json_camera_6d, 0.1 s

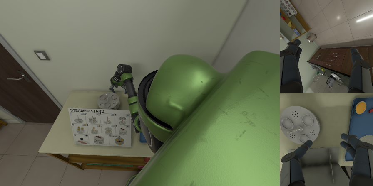R -158 -11 950, 5 60 80, 100 -4 -4, 74, tips 0 -46 146, 12 45 147, -12 45 147. L -723 712 310, -58 55 60, 66 75 -5, 126, tips 0 75 145, 12 -74 147, -12 -74 147. Base. Head -60 49. Camera 932, 0 -66 -75
{"right": {"position": [-0.158, -0.011, 0.950], "rotation": [-0.005, -0.798, 0.603, 0.999, -0.035, -0.038], "gripper": 0.074, "thumb": [0.000, -0.046, 0.146], "index": [0.012, 0.045, 0.147], "middle": [-0.012, 0.045, 0.147]}, "left": {"position": [-0.723, 0.712, 0.310], "rotation": [0.479, -0.368, 0.797, 0.656, 0.753, -0.046], "gripper": 0.126, "thumb": [0.000, 0.075, 0.145], "index": [0.012, -0.074, 0.147], "middle": [-0.012, -0.074, 0.147]}, "base": [0.000, 0.000, 0.000], "head": [-1.047, 0.854]}

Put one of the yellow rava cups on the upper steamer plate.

{"right": {"position": [-0.084, 0.011, 0.955], "rotation": [0.136, -0.812, 0.568, 0.987, 0.065, -0.145], "gripper": 0.074, "thumb": [0.000, -0.046, 0.145], "index": [0.012, 0.045, 0.147], "middle": [-0.012, 0.045, 0.146]}, "left": {"position": [-0.723, 0.712, 0.310], "rotation": [0.478, -0.368, 0.798, 0.656, 0.753, -0.046], "gripper": 0.126, "thumb": [0.000, 0.075, 0.145], "index": [0.012, -0.074, 0.147], "middle": [-0.012, -0.074, 0.147]}, "base": [0.000, 0.000, 0.000], "head": [-1.046, 0.854]}
